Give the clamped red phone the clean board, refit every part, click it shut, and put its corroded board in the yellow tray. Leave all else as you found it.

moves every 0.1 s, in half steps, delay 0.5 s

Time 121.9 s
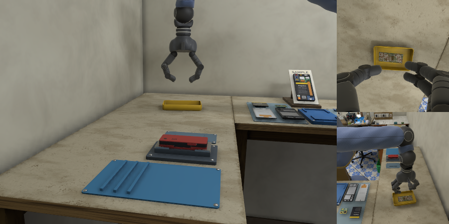C513 R514535537500600500600500494053t500462663i515537665m485537665e624437531

hold
hold
hold
hold
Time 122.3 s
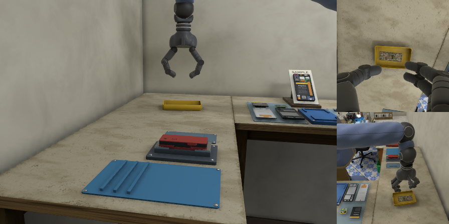C513 R514532537500600500600500494053t500462663i515537665m485537665e624435530

hold
hold
R501496497
hold
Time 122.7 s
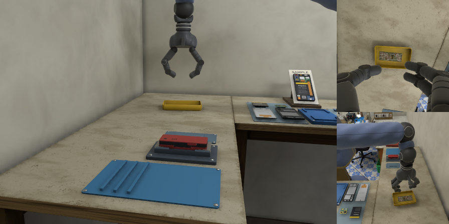C513 R514532537500600500600500494053t500462663i515537665m485537665e624435530

hold
hold
hold
hold
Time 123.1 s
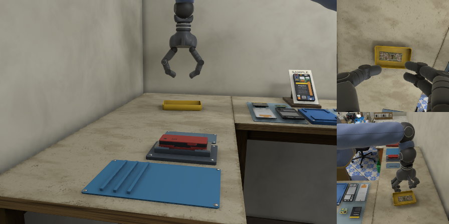C513 R514532537500600500600500494053t500462663i515537665m485537665e624435530

done
